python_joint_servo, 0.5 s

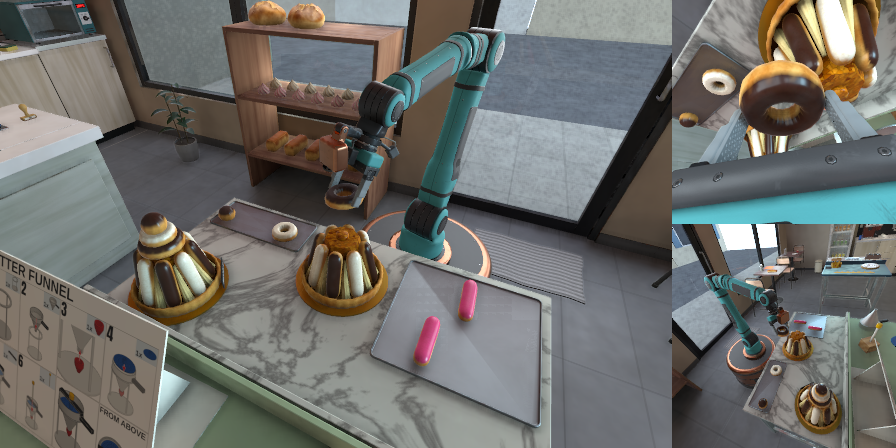R joints 14 -21 118 -8 57 18, 519 -141 983, 39 -22 -90, 48 88 0, 85. Camera 1161 155 1444, -70 -35 -62, -44 90 0
arm.servo_j([0.247, -0.360, 2.065, -0.136, 0.996, 0.306])
arm.gripper.move(0.085)

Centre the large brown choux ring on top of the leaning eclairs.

arm.servo_j([0.061, -0.363, 2.064, -0.194, 1.018, 0.458])
arm.gripper.move(0.084)
